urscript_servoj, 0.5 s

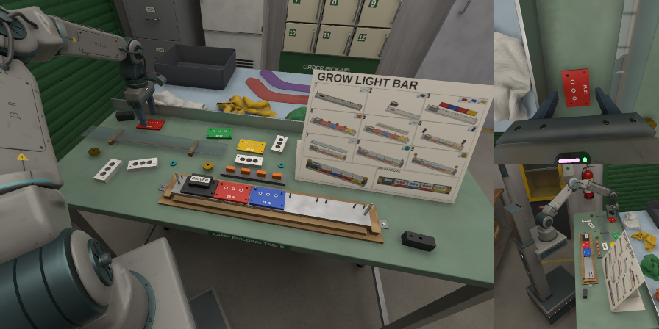R joints -5 58 -44 73 41 65 83, 660 -196 39, 0 0 -100, -82 57 0, 72. Torso joints 495. Base. Camera -132 -162 509, 62 -35 -71, -48 -88 1
servoj([-0.0896, 1.0089, -0.7637, 1.2681, 0.7091, 1.1312, 1.4451])
rq_move(88)
set_torso([0.495])
set_base([0.000, 0.000, 0.0000])

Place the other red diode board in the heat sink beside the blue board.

servoj([-0.0825, 1.0377, -0.7438, 1.2802, 0.7227, 1.0906, 1.4304])
set_base([0.000, 0.000, -0.0001])
